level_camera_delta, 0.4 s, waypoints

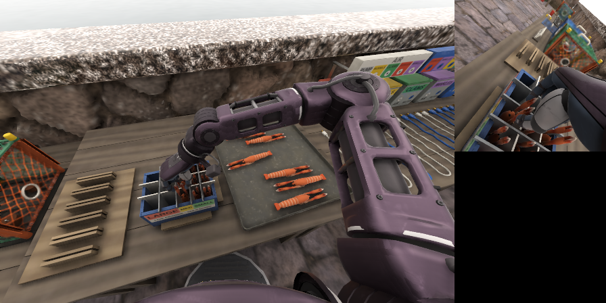R -128 377 189, 0 100 -6, -97 -2 -23, 13, tips 13 22 105, 13 58 105, 5 37 57, -8 34 51, -18 34 46. Base. Head -1 50. Camera 521, 0 77 64, 100 0 0

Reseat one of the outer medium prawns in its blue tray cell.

R500501500500500500509t500493500i500507500m500500501r500500502l500500501 B500500500
